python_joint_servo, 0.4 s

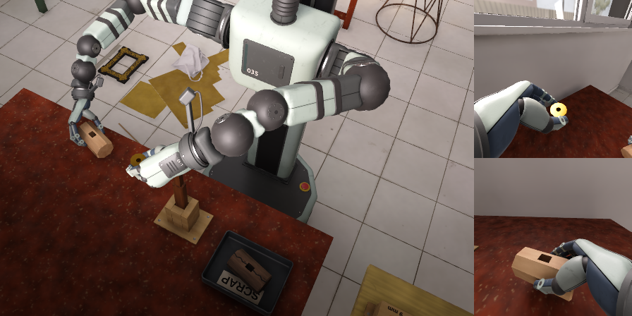R joints 132 110 38 103 32 -16 -58, 430 -410 74, 21 71 -67, 96 -29 -1, 50, tips 13 8 105, 17 71 105, 3 71 105, -11 71 102. L joints 131 15 62 63 23 -36 2, 612 -53 445, -15 -73 -67, -98 20 0, 14, tips 13 -20 104, 13 -54 105, 5 -38 53, -8 -35 47. Torso joints 661. Base. Camera 911 272 1087, -51 -22 -83, -46 89 5
right.servo_j([2.296, 1.920, 0.666, 1.791, 0.557, -0.273, -1.020])
right.gripper.move(0.050)
right.move_thumb(0.013, 0.008, 0.105)
right.move_index(0.017, 0.071, 0.105)
right.move_middle(0.003, 0.071, 0.105)
right.move_ring(-0.011, 0.071, 0.102)
left.servo_j([2.287, 0.255, 1.090, 1.099, 0.395, -0.620, 0.036])
left.gripper.move(0.014)
left.move_thumb(0.013, -0.020, 0.104)
left.move_index(0.013, -0.054, 0.105)
left.move_middle(0.005, -0.038, 0.053)
left.move_ring(-0.008, -0.035, 0.047)
torso.move(0.661)
base.move(0.000, 0.000, 0.000)

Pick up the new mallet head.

right.servo_j([2.278, 1.924, 0.768, 1.846, 0.629, -0.250, -0.977])
right.gripper.move(0.035)
right.move_thumb(0.013, 0.041, 0.097)
right.move_index(0.017, 0.054, 0.103)
right.move_middle(0.003, 0.058, 0.103)
right.move_ring(-0.010, 0.066, 0.101)
left.servo_j([2.288, 0.257, 1.091, 1.102, 0.395, -0.619, 0.035])
left.gripper.move(0.000)
left.move_thumb(0.015, -0.041, 0.098)
left.move_index(0.016, -0.036, 0.098)
left.move_ring(-0.008, -0.035, 0.048)
